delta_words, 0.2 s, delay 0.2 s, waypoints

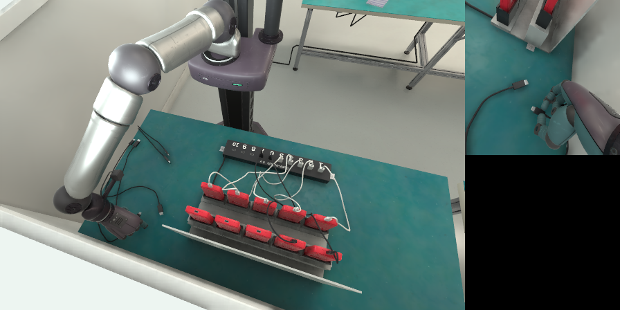R -366 721 133, -22 96 18, 80 29 -52, 2, tips 17 34 107, 18 57 108, 7 44 63, -10 41 57, -22 41 51. Base. Camera 754, -5 89 45, 100 6 0

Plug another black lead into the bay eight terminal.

R right 12 up 38 away 18 close 2t501512494i502490494m500501499r500502499l501500500 B500500500
